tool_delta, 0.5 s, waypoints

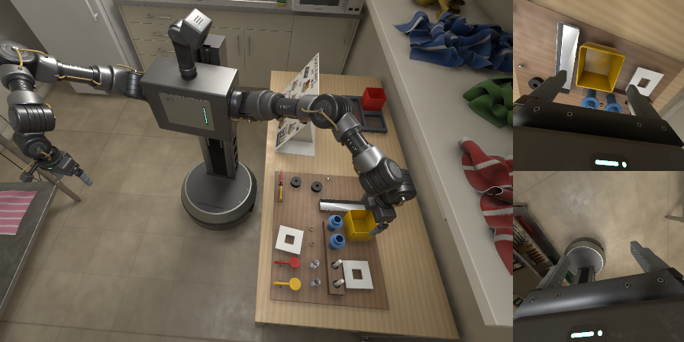R -651 796 475, 0 100 0, -97 0 23, 110. L 402 796 341, 0 100 0, 2 0 -100, 110. Base. Camera 949, 2 84 55, 100 -2 0

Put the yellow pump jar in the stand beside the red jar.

R500499500 L503499574499500499500 B500500500
